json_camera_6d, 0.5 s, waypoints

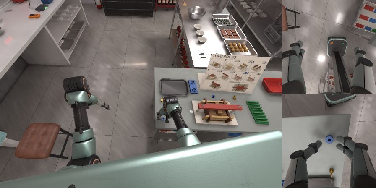R 168 171 896, 0 53 85, -100 -4 3, 37, tips 0 -28 146, 12 27 147, -12 27 146. L -259 89 689, 0 53 85, 99 -14 9, 126, tips 0 75 145, 12 -74 147, -12 -74 147. Base. Camera 1689, 0 -53 -85
{"right": {"position": [0.168, 0.171, 0.896], "rotation": [-0.045, 0.849, -0.527, -0.999, -0.037, 0.025], "gripper": 0.037, "thumb": [0.000, -0.028, 0.146], "index": [0.012, 0.027, 0.147], "middle": [-0.012, 0.027, 0.146]}, "left": {"position": [-0.259, 0.089, 0.689], "rotation": [-0.170, -0.837, 0.520, 0.985, -0.144, 0.090], "gripper": 0.126, "thumb": [0.000, 0.075, 0.145], "index": [0.012, -0.074, 0.147], "middle": [-0.012, -0.074, 0.147]}, "base": [0.000, 0.000, 0.000]}

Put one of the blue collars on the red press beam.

{"right": {"position": [0.168, 0.183, 0.915], "rotation": [-0.046, 0.849, -0.527, -0.999, -0.039, 0.025], "gripper": 0.034, "thumb": [0.000, -0.026, 0.146], "index": [0.012, 0.025, 0.147], "middle": [-0.012, 0.026, 0.146]}, "left": {"position": [-0.259, 0.089, 0.689], "rotation": [-0.170, -0.836, 0.521, 0.985, -0.145, 0.090], "gripper": 0.126, "thumb": [0.000, 0.075, 0.145], "index": [0.012, -0.074, 0.147], "middle": [-0.012, -0.074, 0.147]}, "base": [0.000, 0.000, 0.000]}
